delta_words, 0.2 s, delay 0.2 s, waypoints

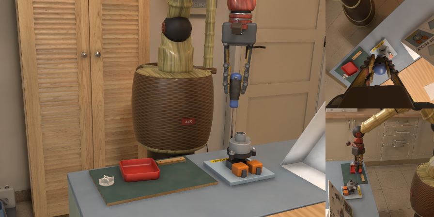R 213 196 1010, 0 100 -1, 97 0 -26, 30. Base. Camera 445, 0 26 97, 100 -2 0

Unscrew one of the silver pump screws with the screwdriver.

R right 3 near 3 cw 53 close 9 B501499500
